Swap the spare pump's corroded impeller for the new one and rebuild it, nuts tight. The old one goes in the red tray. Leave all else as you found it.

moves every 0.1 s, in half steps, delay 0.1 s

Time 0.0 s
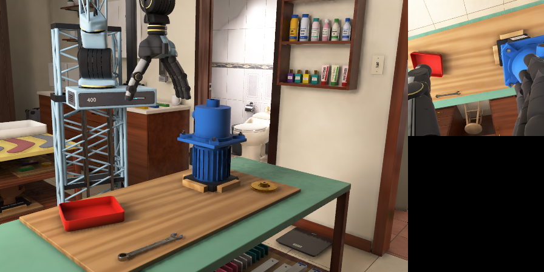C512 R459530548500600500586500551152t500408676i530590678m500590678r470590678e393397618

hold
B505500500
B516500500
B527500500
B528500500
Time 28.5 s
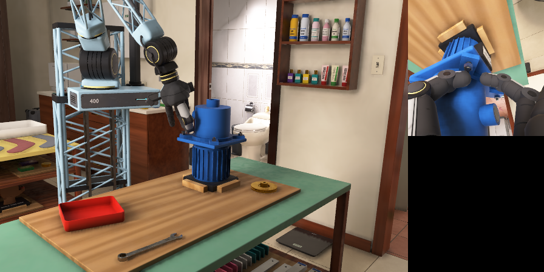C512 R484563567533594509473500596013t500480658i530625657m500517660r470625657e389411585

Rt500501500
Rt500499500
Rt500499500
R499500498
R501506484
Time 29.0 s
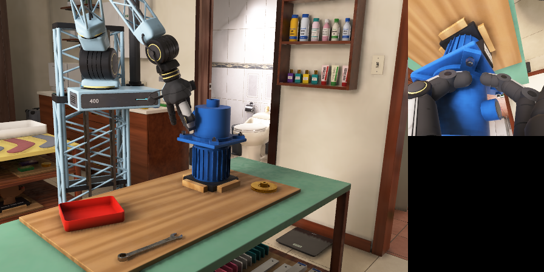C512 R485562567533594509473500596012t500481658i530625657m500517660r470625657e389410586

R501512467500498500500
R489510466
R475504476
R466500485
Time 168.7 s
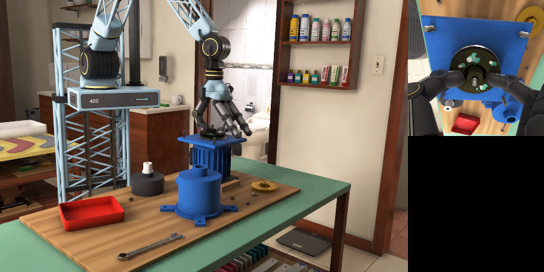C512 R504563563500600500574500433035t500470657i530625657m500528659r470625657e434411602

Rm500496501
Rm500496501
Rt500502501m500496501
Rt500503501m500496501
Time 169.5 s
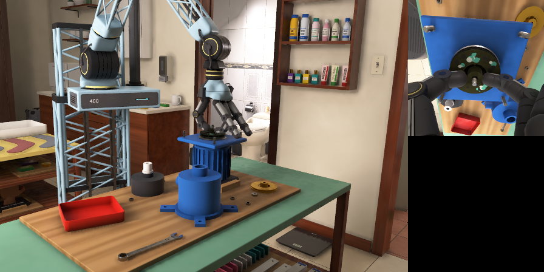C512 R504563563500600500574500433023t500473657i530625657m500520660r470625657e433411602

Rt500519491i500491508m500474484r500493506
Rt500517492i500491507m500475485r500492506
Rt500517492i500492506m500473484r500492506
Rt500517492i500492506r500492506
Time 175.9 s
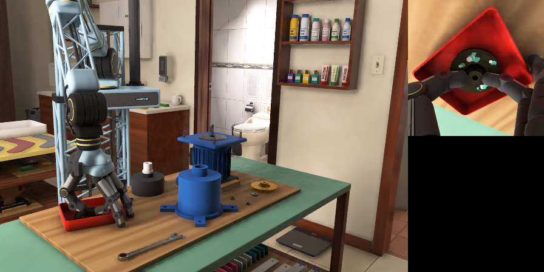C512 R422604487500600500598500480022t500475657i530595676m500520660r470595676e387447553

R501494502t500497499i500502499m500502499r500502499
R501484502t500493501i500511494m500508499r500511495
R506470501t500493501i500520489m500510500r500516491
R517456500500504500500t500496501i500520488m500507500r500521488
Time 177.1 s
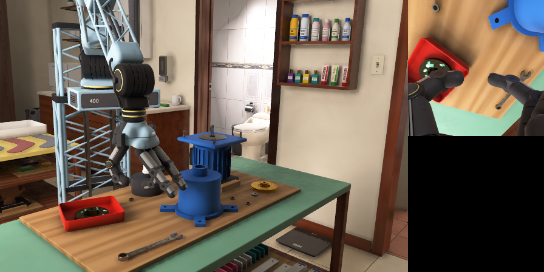C512 R454585488500600500591500458038t500468657i530624657m500529660r470625657e405439560

R608466502500522500500
R608466502500522500500e560512510
R607468503500522500500
R605468504500522500500
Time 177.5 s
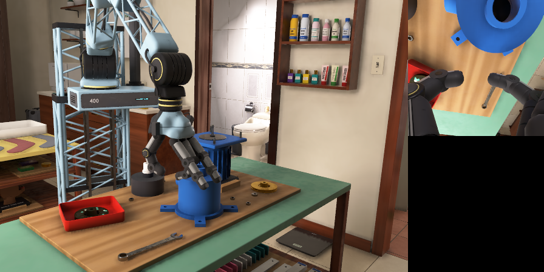C512 R477578488500600500582500443038t500468658i530624657m500529660r470625657e419441562

R608468504500522500500
R607476510499522498500
R603486518499522498500
R597498530500520500500
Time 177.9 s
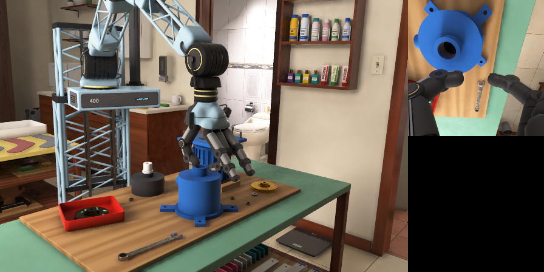C512 R499573489500600500572500431038t500468658i530624657m500529660r470625657e432445565

R594506540500520500500
R585520554500518500500
R578528564499518498500
R566536575499518498500
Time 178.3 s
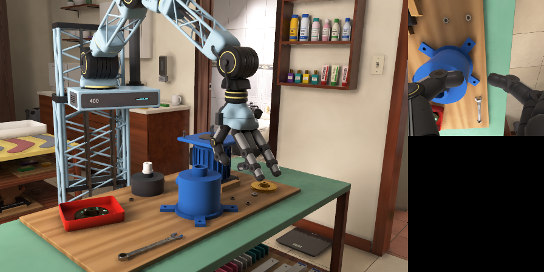C512 R518575499500600501561501421038t500468658i530624657m500529660r470625657e445450570

R559538583499516498500
R554538589500516500500
R549536593500516500500
R548538594500516500500e540498537
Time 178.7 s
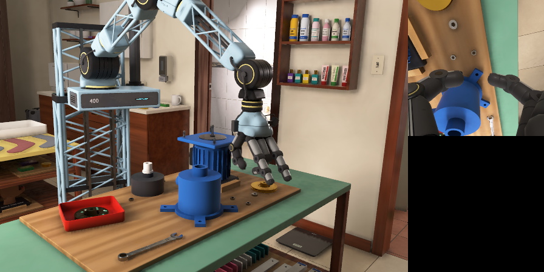C512 R531583516500600500551500414038t500468658i530624657m500529660r470625657e455450577

R548538594500516500500e539500539
R548538594500516500500e543504541
R548538594500514500500
R547536590500514500500
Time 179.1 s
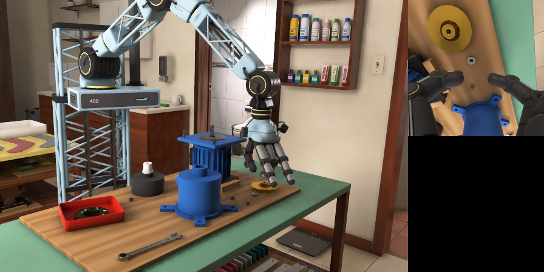C512 R541591536500600500540500408038t500468658i530624657m500529660r470625657e464450585

R542534583500514500500
R532526563500510500500
R518516541500506500500
R508506517
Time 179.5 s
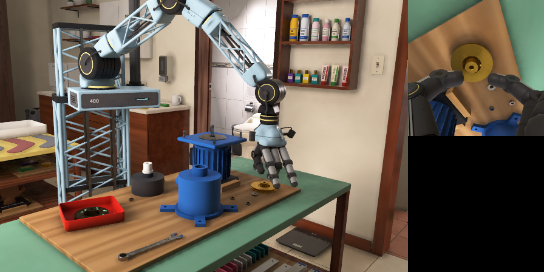C512 R549597551499600500532500405038t500468658i530624657m500529660r470625657e473452594

R502502506
hold
hold
R499504498500494500500
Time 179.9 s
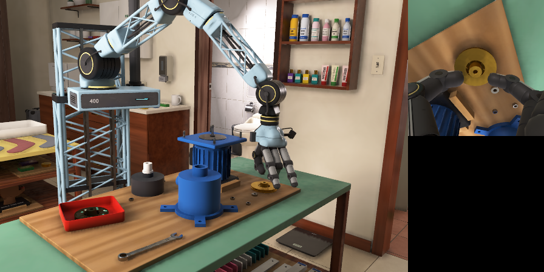C512 R549598553500600500532500405038t500468658i530624657m500529660r470625657e474452595

R498512497500484500500
R495522496502472499500
R493528498502466499500
R494528499500472500500
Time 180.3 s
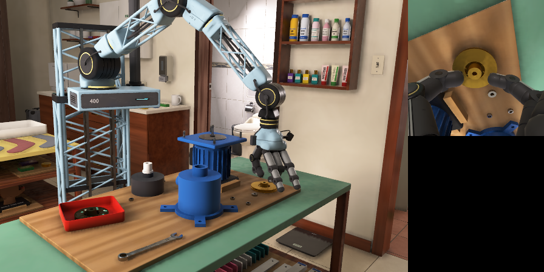C512 R549601552500600500545500411038t500468658i530624657m500529660r470625657e474454593

R498524501500482500500
R500518500
R499514498
hold
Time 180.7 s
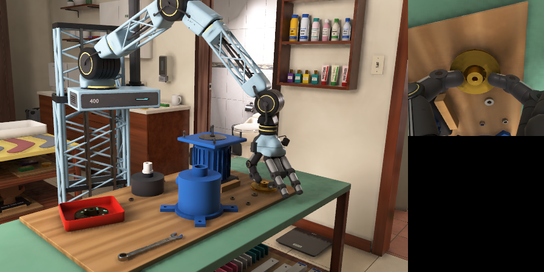C512 R548606552500600500555500416037t500468657i530624657m500529659r470625657e474457591

Rm500500501
Rt500501501
Rm500500502
Rt500502501
Rt500505500m500496501
hold
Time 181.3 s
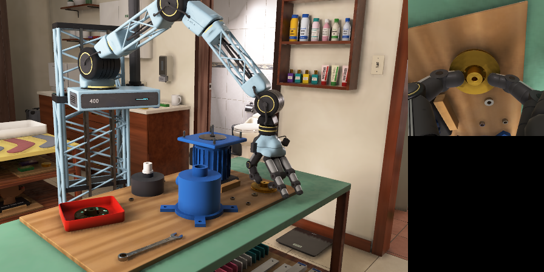C512 R549606552500600500555500416036t500469658i530624657m500529660r470625657e474457591

Rm500495500
Rt500503500m500496500
Rm500496501
Rt500502501m500496501
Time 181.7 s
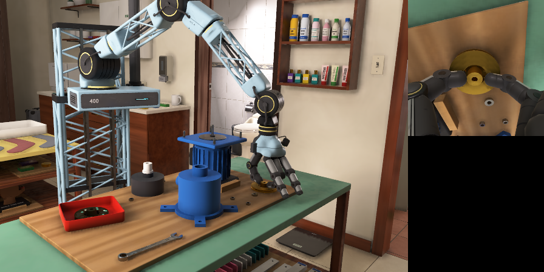C512 R549606552500600500555500416027t500473657i530624657m500524659r470625657e474457591

Rt500503501m500496501
Rt500498500m500496500
Rt500499500m500499500
Rt500506497i500497503m500490495r500498502
Rt500514494i500493506m500480489r500494505
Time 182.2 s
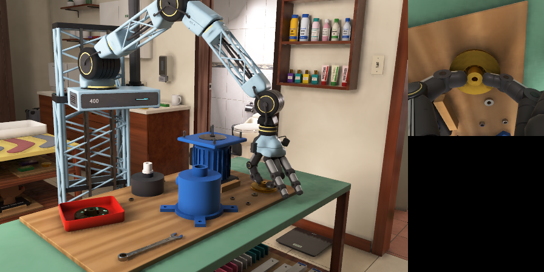C512 R549606552500600500555500416023t500474657i530624657m500520659r470625657e474457591

Rt500518491i500493506m500474484r500491507
Ri500492506r500492507
Rt500517491i500492506m500473484r500492506
Rt500517492i500492506r500492506
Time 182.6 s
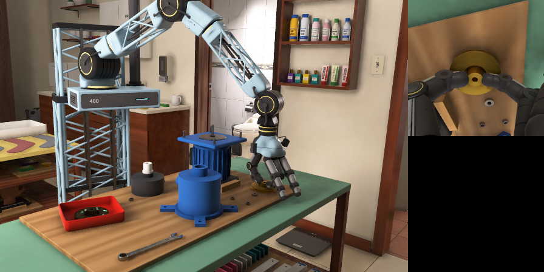C512 R549606552500600500555500416018t500477656i530616664m500518658r470616664e474457591

Ri500492505r500492505
Ri500492505r500492505
R498498501i500492505r500493504
R498494501i500492505r500492504
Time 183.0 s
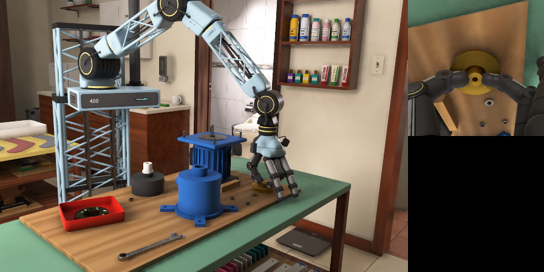C512 R549606552500600500555500416018t500477656i530607670m500519659r470607670e474457591

R500484500i500492504r500493504
R500472497
R502458493500498500500r500494503
R504444485i500496501r500497501
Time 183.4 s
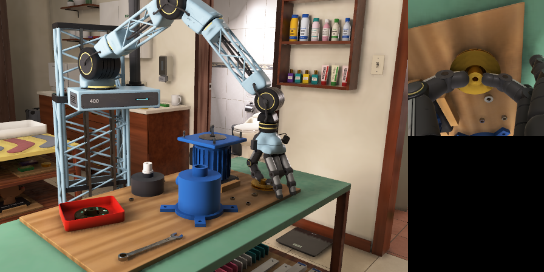C512 R549603552500600500555500416018t500477657i530598675m500519659r470600674e473456591

R510434470500494500500
R513426458500492500500r500498501
R507420460500490500500
R495418469500488500500
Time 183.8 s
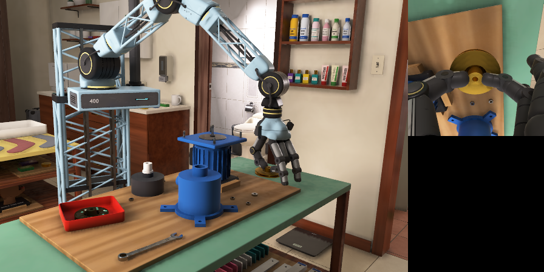C512 R551589545500600500558500419018t500477657i530594676m500519659r470596676e470451591

R476416485500488500500
R460416500500490500500
R446418518500492500500e441424511
R434416529500492500500e434418519
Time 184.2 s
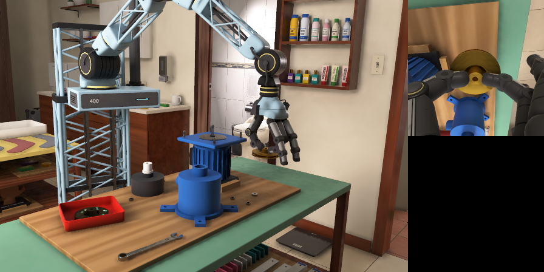C512 R545572543500600500565499424018t500477657i530594676m500519659r470595676e462441591

R429416533503490500500e433418527
R429416535501490502500e433420535
R429420535501492502500e433424537
R427428536501492502500
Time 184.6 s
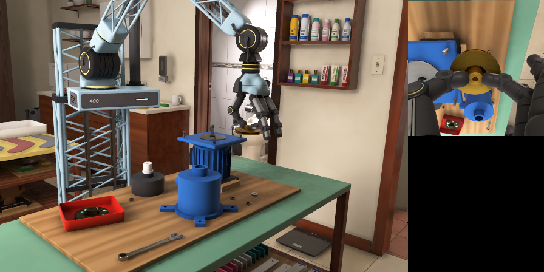C512 R531555550501600500570499428018t500477657i530594676m500519659r470595676e448424597

R425446536501494502500
R421468538501494502500
R421494541
R426512538501496502500
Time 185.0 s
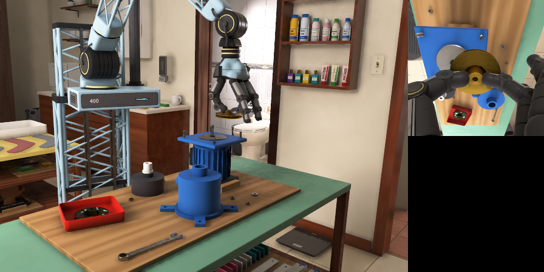C512 R515546558501600499573499432018t500477657i530594676m500519659r470595676e435410605

R441520529
R462518519
R483508508
R495502504
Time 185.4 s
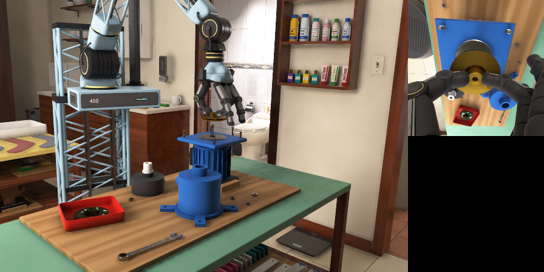C512 R504550563500600500574499433018t500477657i530594676m500519659r470595676e428405609

hold
R500498500m500472482
hold
R500500500
R501504502
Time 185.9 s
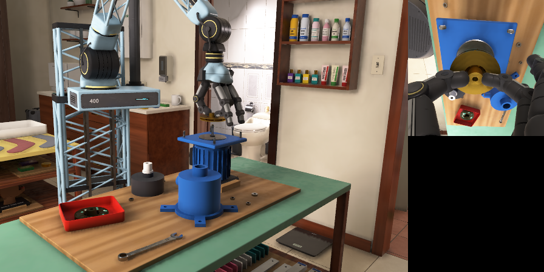C512 R504550563500600500574500433018t500477657i530594676m500519659r470595676e428405609

R501508502
R501510502
R501512502
R501512502
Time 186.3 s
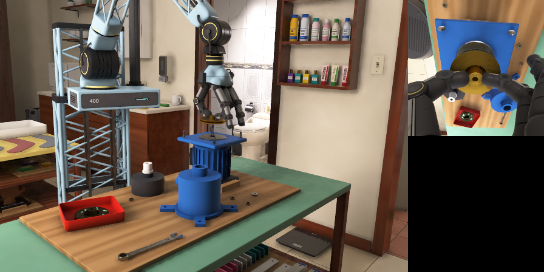C512 R504552564500600500574500433018t500477657i530594676m500519659r470595676e429406608

R498514501
R498514501
R498518501
R500524500
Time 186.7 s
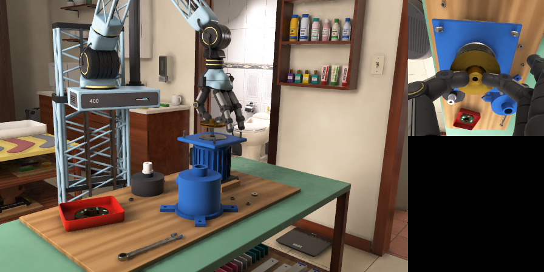C512 R505555564500600500574500433018t500477657i530594676m500519659r470595676e431407607

R500528500
R500526500
R500522500
R500520500
